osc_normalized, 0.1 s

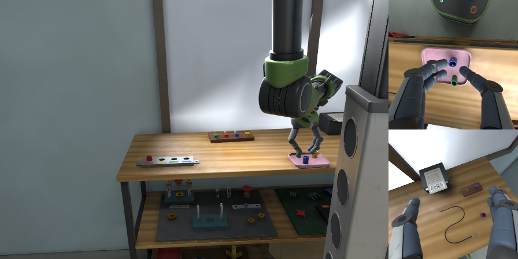R 606 -175 202, 71 -6 -71, -9 -100 0, 126, tips 0 -75 146, 12 74 147, -12 74 147. L 406 92 59, 2 -11 -99, -15 98 -11, 22, tips 0 20 146, 12 -19 147, -12 -19 147. Base. Camera -615 285 494, 92 18 -34, 18 -98 -3

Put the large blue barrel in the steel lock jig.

[0.000, 0.000, 0.000, 0.000, 0.000, 0.000, -1.00, 0.000, 0.000, 0.000, 0.000, 0.000, 0.000, 0.000, 0.000, 0.000, 0.000, 0.000, 0.000, 0.000, 0.000, 0.000, 0.64, 0.000, 0.000, 0.000, 0.000, 0.000, 0.000, 0.000, 0.000, 0.000, 0.000, 0.000, 0.000]
